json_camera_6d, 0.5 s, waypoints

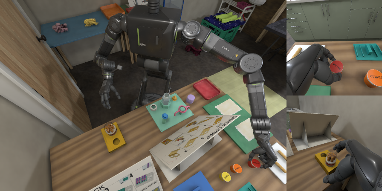R -178 39 774, 37 85 37, -47 51 -72, 87, tips 15 -4 124, 23 97 125, 7 98 126, -10 40 66, -21 40 59. L 603 358 682, -29 84 46, -74 -50 45, 22, tips 15 -19 124, 15 -69 125, 6 -43 71, -9 -40 63, -21 -39 57. Base. Camera 830, -4 -58 -81
{"right": {"position": [-0.178, 0.039, 0.774], "rotation": [0.805, -0.094, -0.586, -0.465, 0.513, -0.721], "gripper": 0.087, "thumb": [0.015, -0.004, 0.124], "index": [0.023, 0.097, 0.125], "middle": [0.007, 0.098, 0.126], "ring": [-0.010, 0.040, 0.066], "little": [-0.021, 0.040, 0.059]}, "left": {"position": [0.603, 0.358, 0.682], "rotation": [-0.609, 0.204, -0.767, -0.737, -0.503, 0.451], "gripper": 0.022, "thumb": [0.015, -0.019, 0.124], "index": [0.015, -0.069, 0.125], "middle": [0.006, -0.043, 0.071], "ring": [-0.009, -0.040, 0.063], "little": [-0.021, -0.039, 0.057]}, "base": [0.000, 0.000, 0.000]}

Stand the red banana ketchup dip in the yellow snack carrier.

{"right": {"position": [-0.178, 0.039, 0.774], "rotation": [0.804, -0.095, -0.587, -0.466, 0.513, -0.721], "gripper": 0.087, "thumb": [0.015, -0.005, 0.124], "index": [0.023, 0.097, 0.125], "middle": [0.006, 0.097, 0.126], "ring": [-0.010, 0.041, 0.065], "little": [-0.021, 0.040, 0.059]}, "left": {"position": [0.600, 0.332, 0.646], "rotation": [-0.609, 0.203, -0.767, -0.737, -0.502, 0.452], "gripper": 0.007, "thumb": [0.017, -0.034, 0.121], "index": [0.016, -0.054, 0.122], "middle": [0.007, -0.043, 0.066], "ring": [-0.010, -0.040, 0.058], "little": [-0.021, -0.040, 0.053]}, "base": [0.000, 0.000, 0.000]}
